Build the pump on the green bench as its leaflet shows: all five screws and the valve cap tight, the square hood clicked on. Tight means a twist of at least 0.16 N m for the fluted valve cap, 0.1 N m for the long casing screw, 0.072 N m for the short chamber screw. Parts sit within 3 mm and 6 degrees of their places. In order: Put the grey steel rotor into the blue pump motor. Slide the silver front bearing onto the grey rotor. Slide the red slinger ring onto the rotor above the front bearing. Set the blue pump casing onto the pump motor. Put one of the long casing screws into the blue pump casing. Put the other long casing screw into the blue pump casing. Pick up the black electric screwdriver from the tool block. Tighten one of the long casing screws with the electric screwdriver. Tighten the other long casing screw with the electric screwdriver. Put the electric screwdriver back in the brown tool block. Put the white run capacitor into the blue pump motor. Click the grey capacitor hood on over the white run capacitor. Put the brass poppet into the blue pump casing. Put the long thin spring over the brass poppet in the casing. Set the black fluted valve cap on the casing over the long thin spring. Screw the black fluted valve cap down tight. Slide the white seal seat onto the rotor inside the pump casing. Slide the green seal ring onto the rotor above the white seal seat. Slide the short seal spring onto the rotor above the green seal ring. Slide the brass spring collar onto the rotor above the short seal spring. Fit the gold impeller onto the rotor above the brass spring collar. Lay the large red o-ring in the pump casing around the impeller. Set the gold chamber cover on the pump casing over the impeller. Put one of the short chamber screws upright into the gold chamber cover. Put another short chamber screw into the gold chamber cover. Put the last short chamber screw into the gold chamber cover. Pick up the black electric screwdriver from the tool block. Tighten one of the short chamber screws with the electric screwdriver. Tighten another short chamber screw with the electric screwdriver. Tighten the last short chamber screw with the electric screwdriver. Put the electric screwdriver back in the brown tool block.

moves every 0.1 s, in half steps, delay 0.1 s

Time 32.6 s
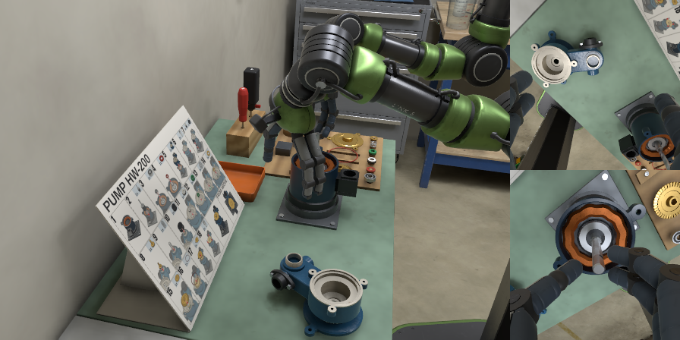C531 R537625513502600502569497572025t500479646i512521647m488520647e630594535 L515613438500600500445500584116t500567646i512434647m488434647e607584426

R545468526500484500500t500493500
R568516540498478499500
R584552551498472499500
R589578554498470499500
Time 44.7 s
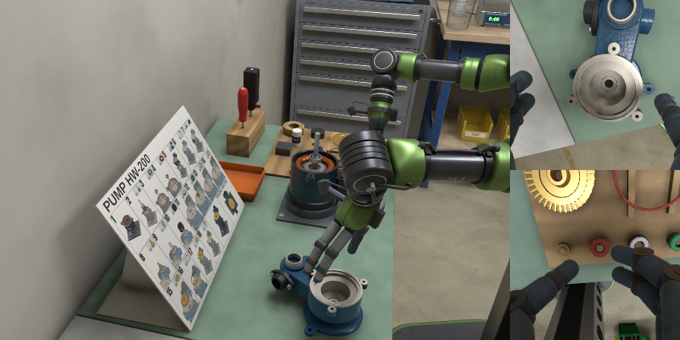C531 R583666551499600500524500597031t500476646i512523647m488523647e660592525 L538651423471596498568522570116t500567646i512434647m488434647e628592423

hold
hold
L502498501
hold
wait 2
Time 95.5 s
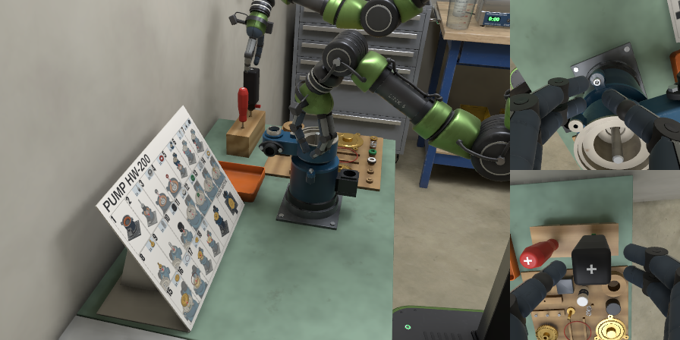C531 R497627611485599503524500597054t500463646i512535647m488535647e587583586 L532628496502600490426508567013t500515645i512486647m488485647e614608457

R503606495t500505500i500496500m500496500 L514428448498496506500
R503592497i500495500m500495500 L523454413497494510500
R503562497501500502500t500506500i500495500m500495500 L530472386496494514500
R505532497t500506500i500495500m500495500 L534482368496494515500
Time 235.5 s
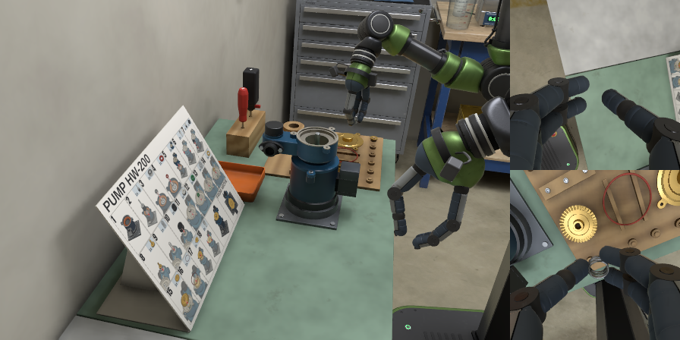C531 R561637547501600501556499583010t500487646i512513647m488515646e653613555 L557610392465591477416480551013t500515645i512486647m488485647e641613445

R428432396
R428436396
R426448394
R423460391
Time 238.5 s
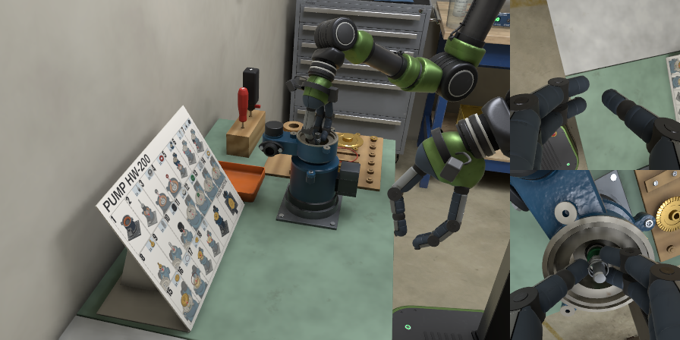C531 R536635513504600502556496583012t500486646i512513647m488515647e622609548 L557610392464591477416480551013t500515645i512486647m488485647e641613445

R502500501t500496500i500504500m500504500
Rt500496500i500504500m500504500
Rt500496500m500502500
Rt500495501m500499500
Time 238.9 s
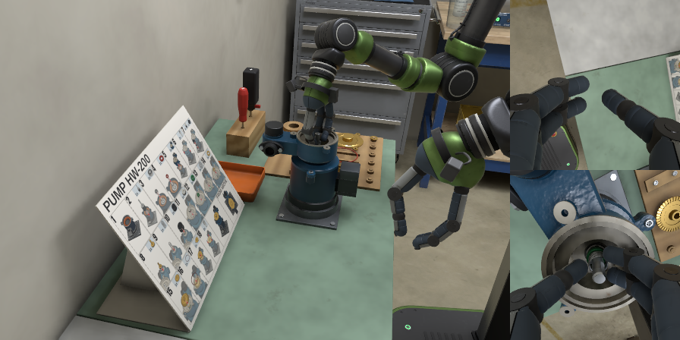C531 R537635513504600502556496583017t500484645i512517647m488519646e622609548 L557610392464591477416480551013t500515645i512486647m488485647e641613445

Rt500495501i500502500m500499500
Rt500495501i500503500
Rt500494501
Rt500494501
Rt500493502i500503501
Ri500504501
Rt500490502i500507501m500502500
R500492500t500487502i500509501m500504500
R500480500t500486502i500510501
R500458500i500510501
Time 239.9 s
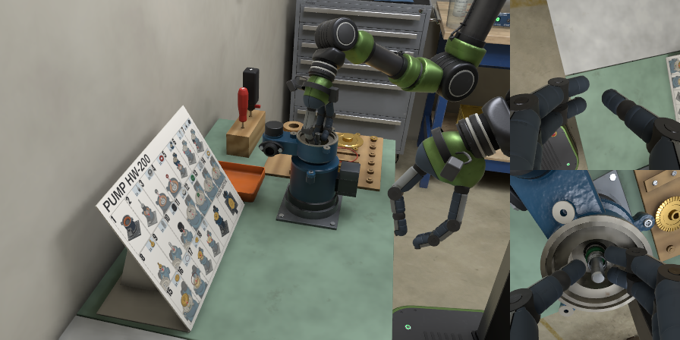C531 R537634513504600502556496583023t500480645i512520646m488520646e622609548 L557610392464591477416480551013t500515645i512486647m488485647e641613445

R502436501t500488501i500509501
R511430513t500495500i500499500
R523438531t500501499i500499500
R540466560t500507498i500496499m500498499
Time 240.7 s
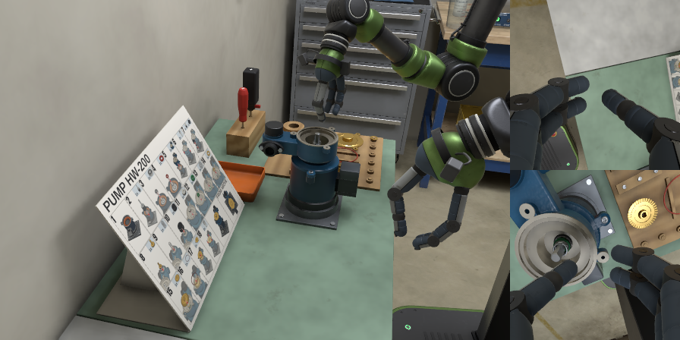C531 R548625530502600501556498583030t500475646i512523647m488522646e631611553 L557610392464591477416480551013t500515645i512486647m488485647e641613445

R575552608
R574558606t500501500
R572562605500500500500
R572562604
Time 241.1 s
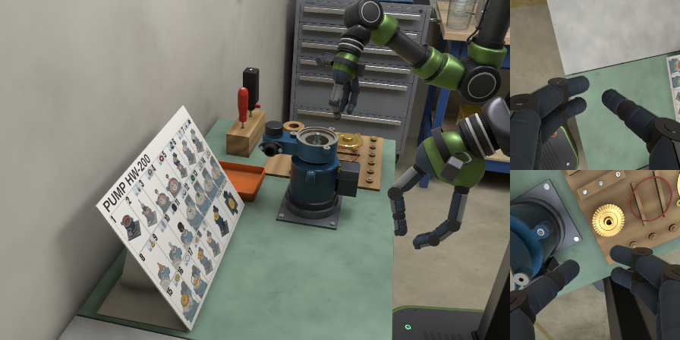C531 R559633546502600501556498583029t500476645i512522647m488523646e647613555 L557610392464591477416480551013t500515645i512486647m488485647e641613445

R572564604
R572564604501500502500
R572564605
R572564605
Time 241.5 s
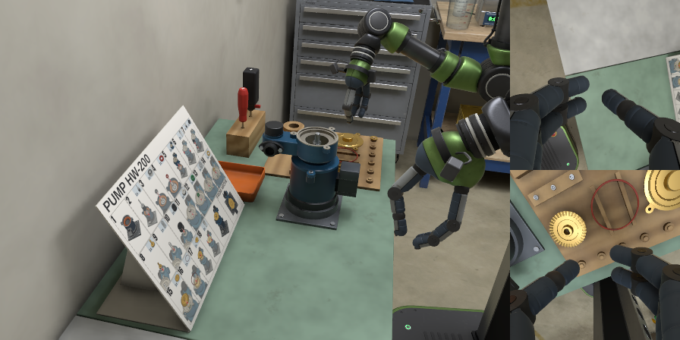C531 R572645566501600500556499583029t500476645i512522647m488523646e659612551 L557610392464591477416480551013t500515645i512486647m488485647e641613445

R570564605500500500500
R570564603
R572564605
R570562603
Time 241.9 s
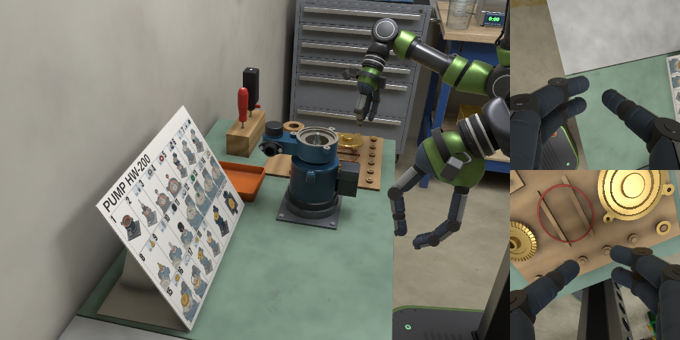C531 R584656584500600499556500583029t500476645i512522647m488523646e660612546 L557610392464591477416480551013t500515645i512486647m488485647e641613445

R567560598502500501500
R555548581
R540536560
R524520535
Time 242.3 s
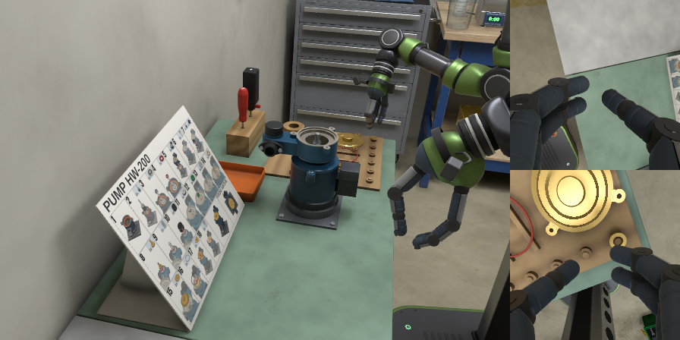C531 R593665597499600499556501583029t500476645i512522647m488523646e656612545 L557610392464591477416480551013t500515645i512486647m488485647e641613445

R512508518
hold
hold
hold
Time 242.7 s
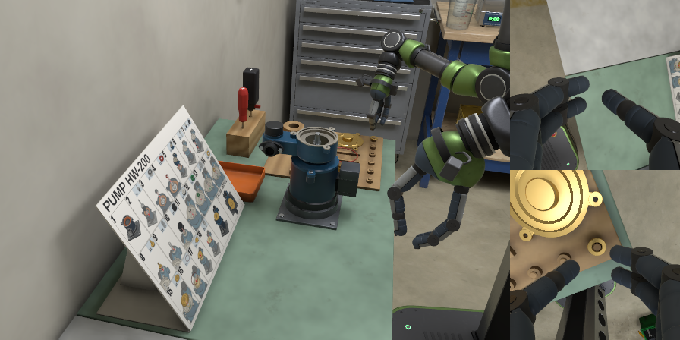C531 R595666600500600500556500583029t500476645i512522647m488523646e656612545 L557610392464591477416480551013t500515645i512486647m488485647e641613445

R502516501
R502532501
R502554501
R502562501t500504500i500496500m500497500
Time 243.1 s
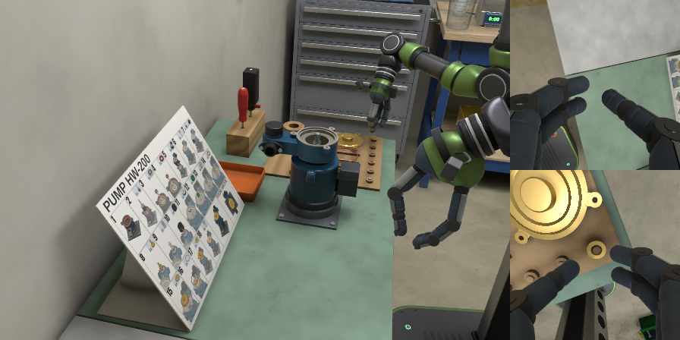C531 R595671600500600500556500583029t500476645i512522647m488523646e656612546 L557610392464591477416480551013t500515645i512486647m488485647e641613445

R500554500t500505500i500495500m500496500
R502538501t500505500i500495500
R502520501t500505500i500495500m500496500
Rt500505500i500495500m500496500
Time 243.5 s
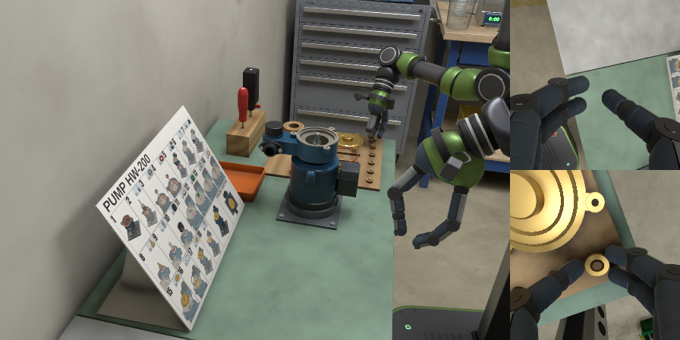C531 R595679600500600500556500583017t500483645i512516647m488518646e655612546 L557610392464591477416480551013t500515645i512486647m488485647e641613445

Rt500505500i500495500m500496500
Rt500499500i500499500m500499500
Rt500503499i500497499m500499500
Rm500499499
Rt500504499m500498499
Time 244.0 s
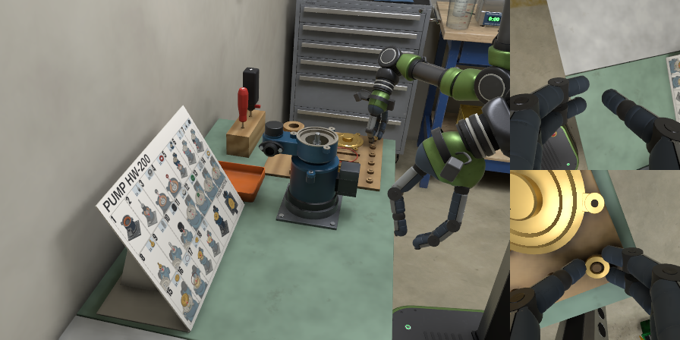C531 R595679600500600500556500583016t500483646i512515647m488517646e655612546 L557610392464591477416480551013t500515645i512486647m488485647e641613445

hold
R502496499
R502488499
R501472498
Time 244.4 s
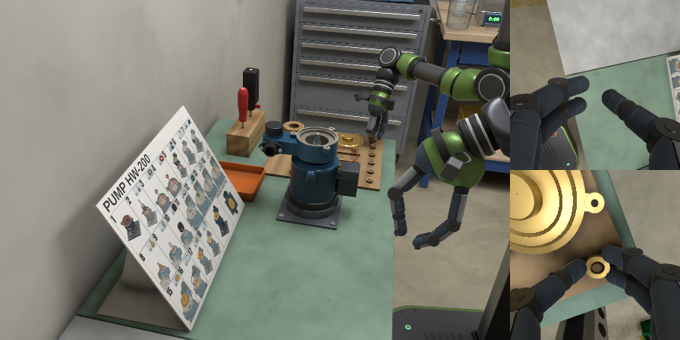C531 R595678600500600500556500583015t500484645i512515647m488517646e655612546 L557610392464591477416480551013t500515645i512486647m488485647e641613445

R499450498
R491432485
R480422466
R464422441
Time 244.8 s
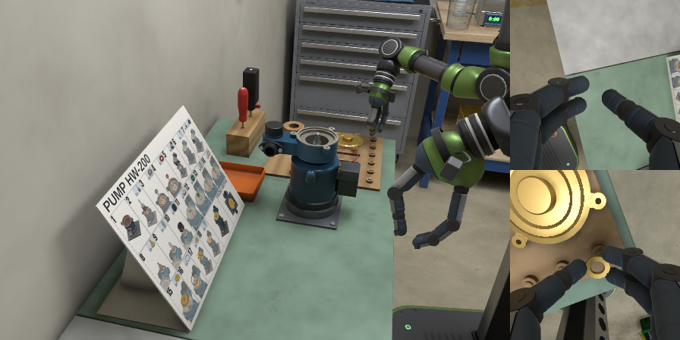C531 R592667597500600500556500583015t500484645i512515647m488517646e657612545 L557610392464591477416480551013t500515645i512486647m488485647e641613445

R449426418
R438430403
R434432396
R432434396
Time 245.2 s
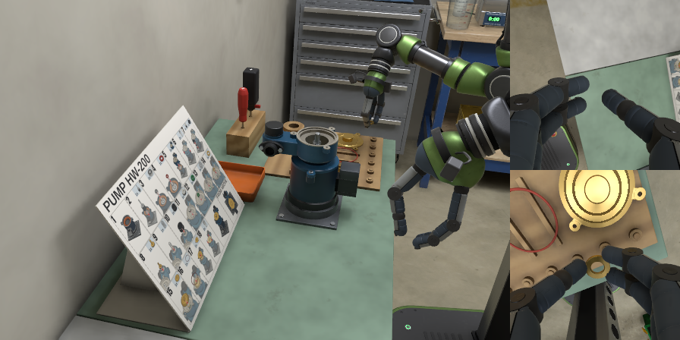C531 R582655581501600501556499583015t500484645i512515647m488517646e661612546 L557610392464591477416480551013t500515645i512486647m488485647e641613445

R431434393
R431434393
R431432393
R431432393
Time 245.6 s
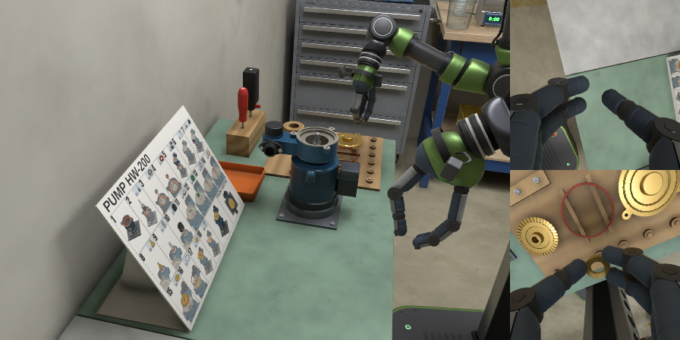C531 R571645565501600501556499583015t500484645i512515647m488517646e659612551 L557610392464591477416480551013t500515645i512486647m488485647e641613445

R431432393
R431434393
R431432393
R429436393
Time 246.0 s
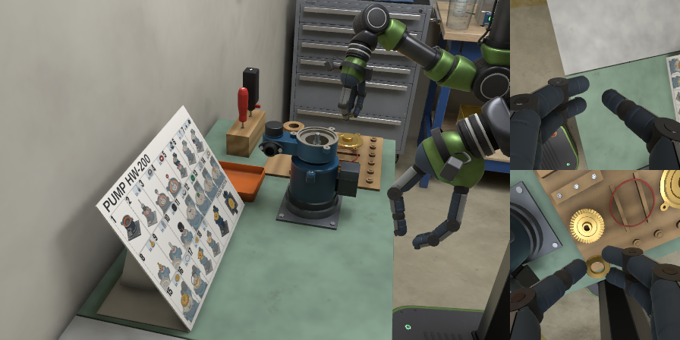C531 R558632545501600501556499583015t500484645i512515647m488517646e648613555 L557610392465591477416480551013t500515645i512486647m488485647e641613445

R429442391
R428456388
R426468386
R429484391
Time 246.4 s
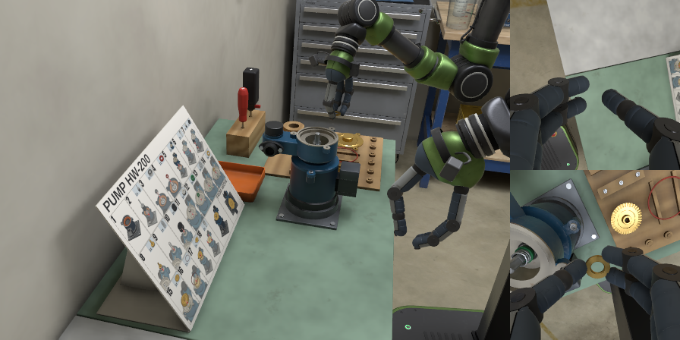C531 R545625526501600501556499583015t500484645i512515647m488517646e631611553 L557610392465591477416480551013t500515645i512486647m488485647e641613445

R439500401
R453514426
R473520454
R487518478
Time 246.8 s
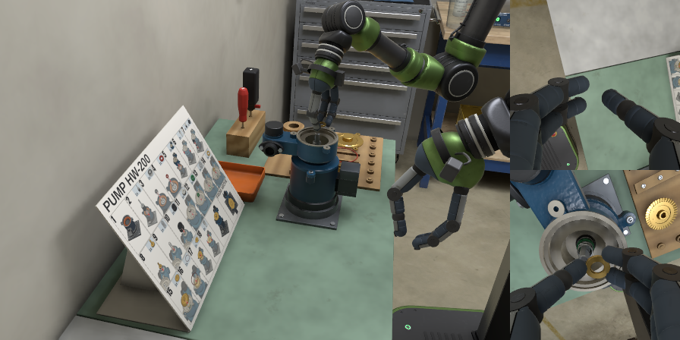C531 R537628513501600501556499583015t500484645i512515647m488517646e622609548 L557610392465591477416480551013t500515645i512486647m488485647e641613445

hold
hold
hold
hold
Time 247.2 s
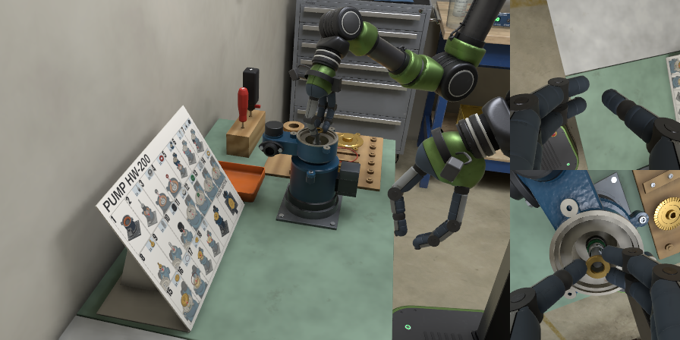C531 R537629513500600500556500583015t500484645i512515647m488517646e622609548 L557610392464591477416480551013t500515645i512486647m488485647e641613445

R502500501499500502500
R502502501503500503500
R502504501505500503500
R502508501
R502512501501500502500
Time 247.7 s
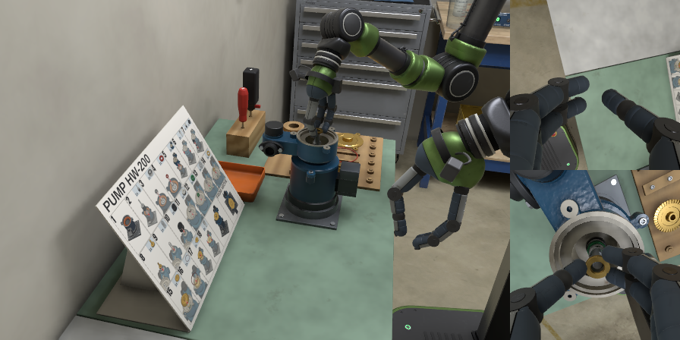C531 R537630513499600503556499583015t500484645i512515647m488517646e623609548 L557610392464591477416480551013t500515645i512486647m488485647e641613445

R502514501
R501514502
R501512502
R501512502
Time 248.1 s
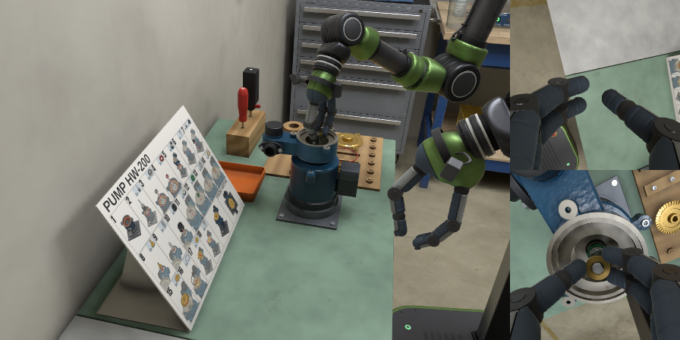C531 R537632513498600502556499583015t500484645i512515647m488517646e624610548 L557610392464591477416480551013t500515645i512486647m488485647e641613445

R502512501
R502512501t500502499i500498499m500499500
Rt500501500i500499500m500499500
Rt500499500i500501500m500501500
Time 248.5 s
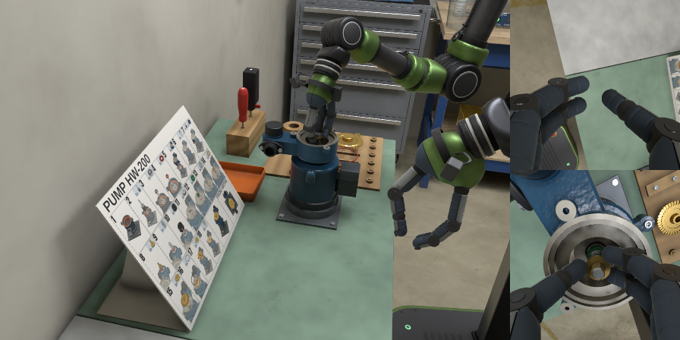C531 R537634513498600502556499583016t500484646i512516647m488517646e625610548 L557610392464591477416480551013t500515645i512486647m488485647e641613445

Rt500497500i500503500m500503500
Rt500496500i500504500m500504500
Rt500496500i500504500m500504500
Rt500496500m500501500
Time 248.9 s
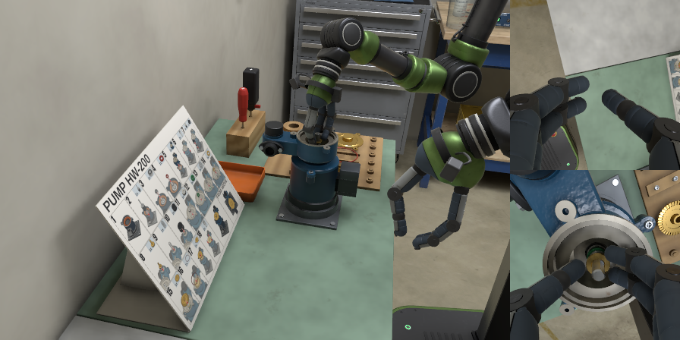C531 R537634513498600502556499583021t500481645i512518647m488520646e625610548 L557610392464591477416480551013t500515645i512486647m488485647e641613445

Rt500496500
Rt500495501i500503500
hold
Rt500495501i500504500
Rt500495501m500501500
hold
R502502501i500503501
Rt500495501
Rt500495502i500503502m500501500
Rt500491501i500507501m500504500
R502494501t500489501i500509501m500506500
R502486501t500488501i500510501
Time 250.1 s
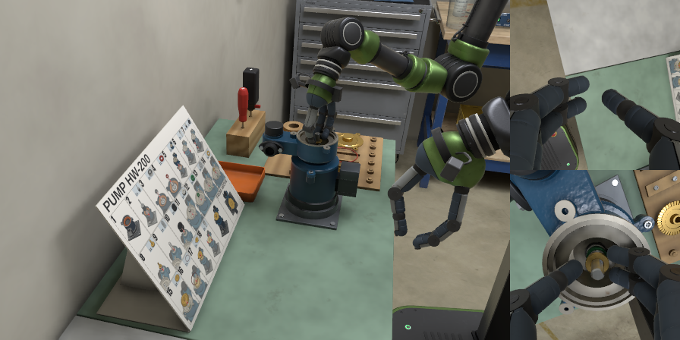C531 R537634513498600502556499583025t500479645i512521646m488521646e625610548 L557610392464591477416480551013t500515645i512486647m488485647e641613445

R502466501t500489502i500509501m500505501
R501444502t500491502i500504501m500500501
R509434513500504500500t500502500i500498500
R520440528500510500500t500500499i500502499m500504500
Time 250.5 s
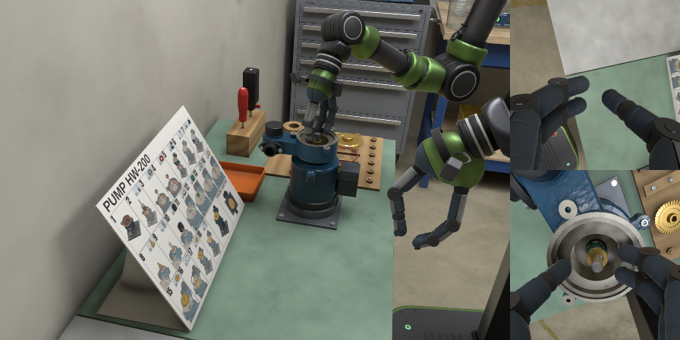C531 R537628513498600502556499583043t500467647i512529647m488526647e622609548 L557610392465591477416480551013t500515645i512486647m488485647e641613445

R538464553499518498500t500492499i500510499m500513500
R552488578499526498500t500482500i500519500m500521500
R564510597499532498500t500485500i500516500
R568522604498536499500
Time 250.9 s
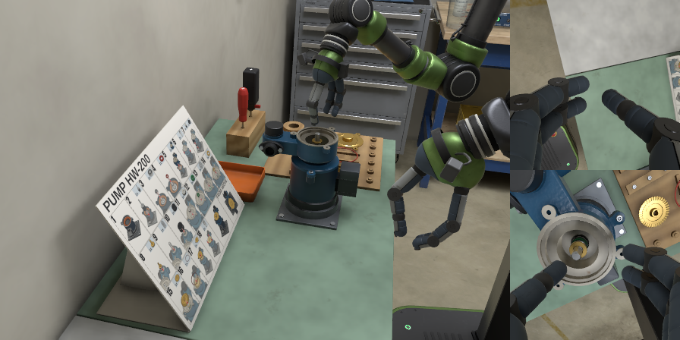C531 R544622524499600502567499574071t500455646i512543647m488543647e629611551 L557610392464591477416480551013t500515645i512486647m488485647e641613445

R567538600498534499500
R561552590498532499500
R549576573501524498500
R535596555500518500500
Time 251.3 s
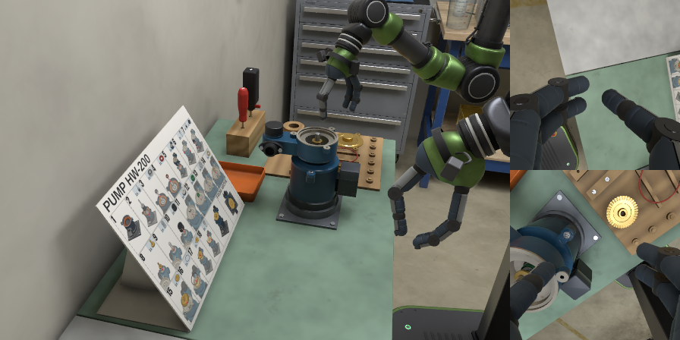C531 R553629539499600500579500562077t500452646i512547647m488546647e646613555 L557610392464591477416480551013t500515645i512486647m488485647e641613445

R527616538500514500500
R523624531500512500500
R520624526500510500500
R519616523500508500500
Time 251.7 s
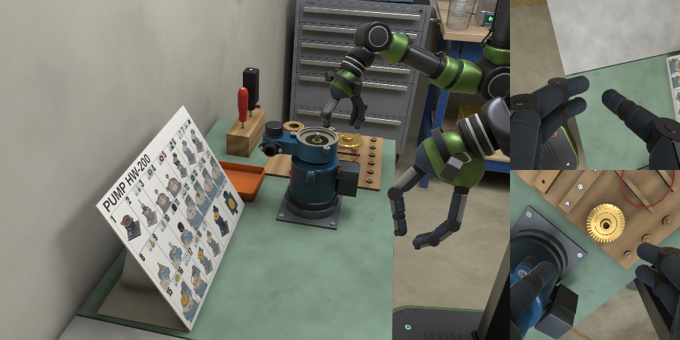C531 R558651546500600500584500554078t500452646i512547647m488547647e657613555 L557610392464591477416480551013t500515645i512486647m488485647e641613445

R516596519
R511568515501504502500
R508540510
hold
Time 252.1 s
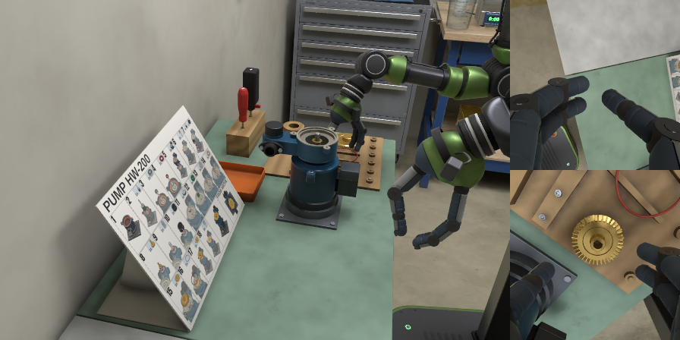C531 R560665549500600500585500552078t500452646i512547647m488547647e661612555 L557610392464591477416480551013t500515645i512486647m488485647e641613445

hold
R502500501500500500500
hold
hold
R502514501
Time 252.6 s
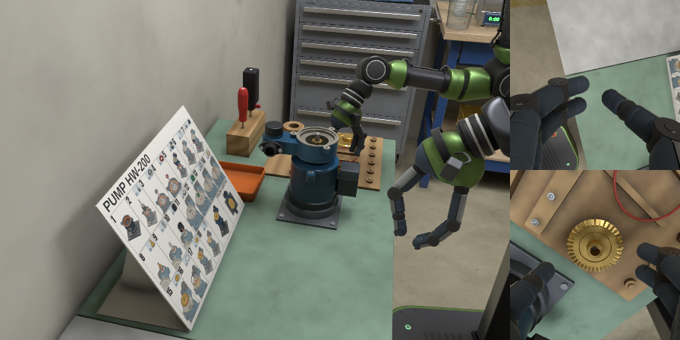C531 R560665549500600500586500552078t500452646i512547647m488547647e661612555 L557610392464591477416480551013t500515645i512486647m488485647e641613445

R502530501
R502552501
R502562501t500504500i500496500m500496500
R502554499i500495500
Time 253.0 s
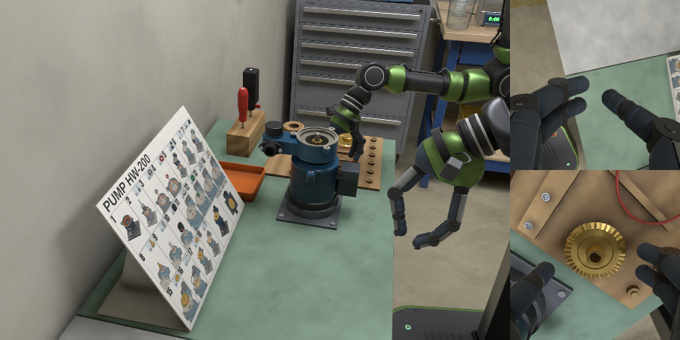C531 R560674549500600500586500552074t500454646i512545647m488545647e661612555 L557610392464591477416480551013t500515645i512486647m488485647e641613445

R502536501t500504500i500495500m500496500
R502518501t500505500i500495500m500495500
Rt500505500i500495500m500495500
R502502501t500505500i500500499m500500499
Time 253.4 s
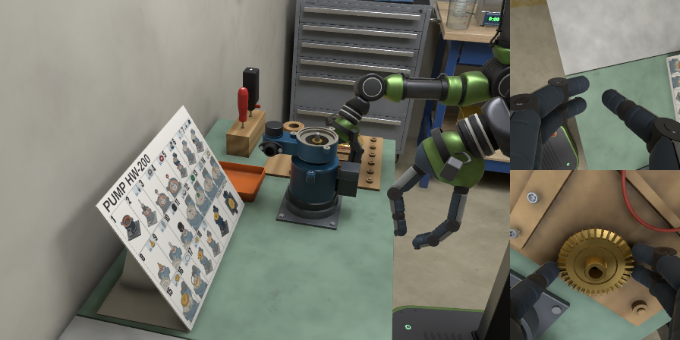C531 R560678549500600500586500552067t500458646i512542647m488542647e661612555 L557610392464591477416480551013t500515645i512486647m488485647e641613445

Rt500503500i500498500m500498500
Rt500507499i500494500m500494500
Rt500511498i500490499m500490499
hold
Rt500511498i500489499m500490499
Ri500490499
hold
R502496501
R502488501
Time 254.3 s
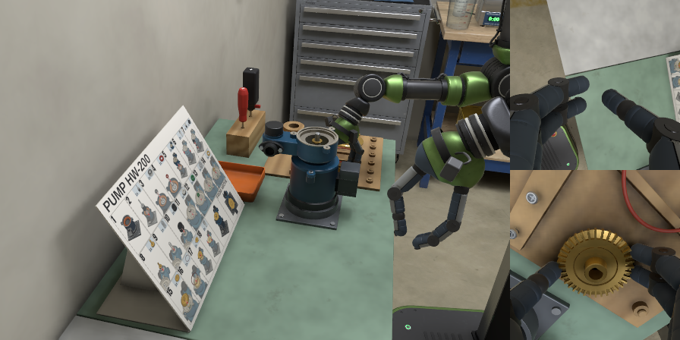C531 R560678549500600500586500552064t500459645i512541646m488541647e661612555 L557610392464591477416480551013t500515645i512486647m488485647e641613445

R502474501
R501454498
R499430496
R494406490
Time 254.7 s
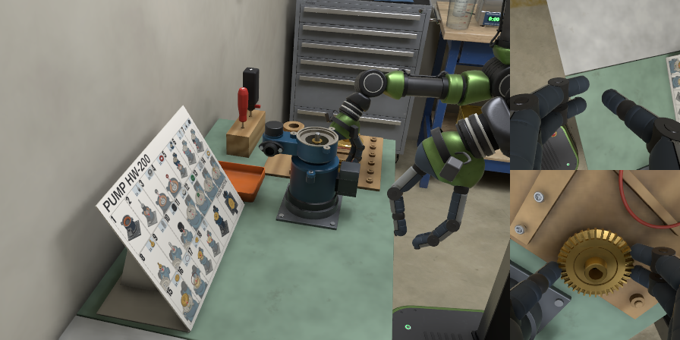C531 R560669548500600500586500552064t500459645i512541646m488541647e661612555 L557610392464591477416480551013t500515645i512486647m488485647e641613445

R490388483500498500500
R485376478
R484370473
R485366471500498500500
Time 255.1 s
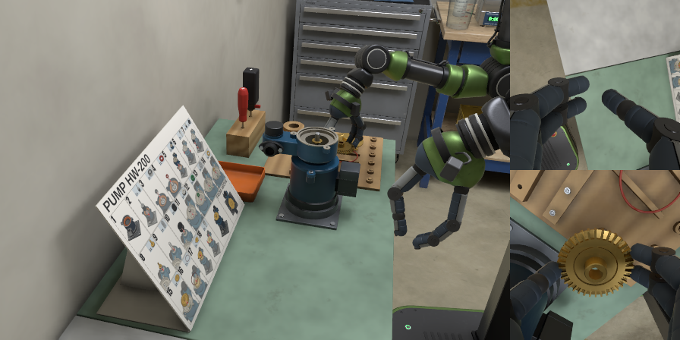C531 R558652545500600500585500553064t500459645i512541646m488541647e657613555 L557610392465591477416480551013t500515645i512486647m488485647e641613445

R481368468500496500500
R477376461
R468396448501494498500
R455422428499492498500
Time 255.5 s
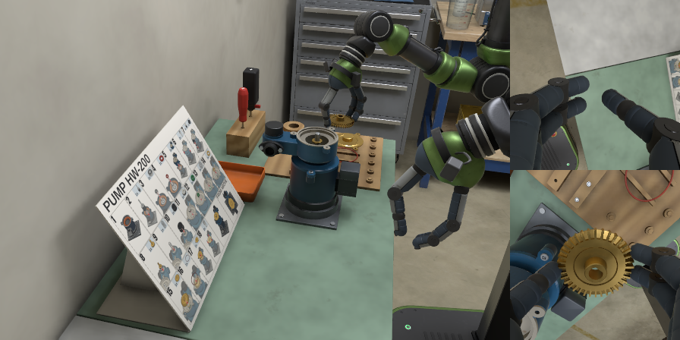C531 R553631539500600500584500554064t500459645i512541646m488541647e646613555 L557610392464591477416480551013t500515645i512486647m488485647e641613445

R443448409498490499500
R436468397498490499500
R438486397500490500500
R445500409500492500500
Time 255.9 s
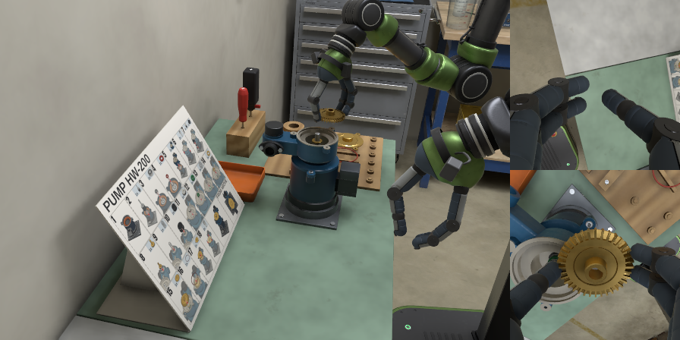C531 R542624520501600500580499560064t500459645i512541646m488541647e630611551 L557610392465591477416480551013t500515645i512486647m488485647e641613445

R460512432499494502500
R476518459
R490516483
hold
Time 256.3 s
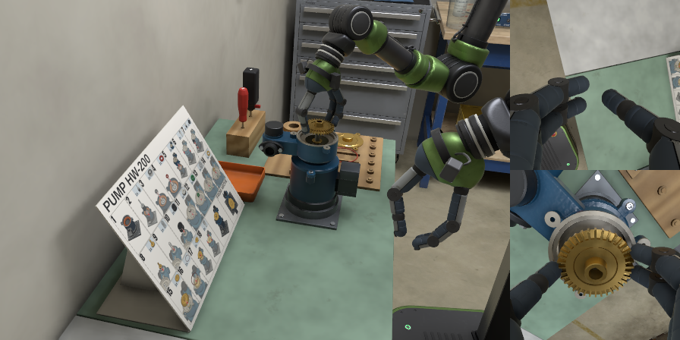C531 R537627513500600501579499561064t500459645i512541646m488541647e625610547 L557610392464591477416480551013t500515645i512486647m488485647e641613445

hold
hold
R502498501
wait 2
R502500501
